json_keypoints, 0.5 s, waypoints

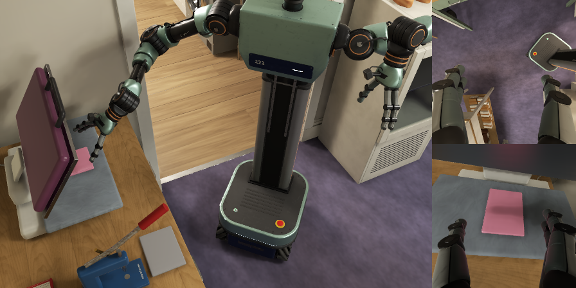R 501 -617 168, 53 -56 -64, -63 -76 15, 126, tips 0 -75 146, 12 74 147, -12 74 147. L 328 323 487, 25 -6 -97, -82 -54 -18, 126, tips 0 75 145, 12 -74 147, -12 -74 147. Camera 1322 196 1301, -64 -23 -73, -35 94 1
{"right": {"points": [438.1, -550.0, 245.2, 547.1, -561.4, 157.3, 455.3, -672.9, 179.5], "thumb": [0.0, -75.3, 145.7], "index": [11.5, 73.7, 146.8], "middle": [-11.5, 74.4, 146.7]}, "left": {"points": [297.5, 329.8, 603.1, 268.1, 283.0, 474.0, 387.9, 362.3, 500.6], "thumb": [0.0, 75.1, 145.4], "index": [11.5, -74.1, 146.5], "middle": [-11.5, -74.1, 146.5]}}

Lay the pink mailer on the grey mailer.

{"right": {"points": [447.9, -574.7, 211.1, 561.3, -584.9, 128.8, 465.4, -694.6, 140.0], "thumb": [0.0, -75.2, 145.4], "index": [11.5, 74.4, 146.9], "middle": [-11.5, 74.5, 147.0]}, "left": {"points": [297.4, 329.7, 603.2, 268.1, 282.9, 474.0, 387.9, 362.3, 500.7]}}
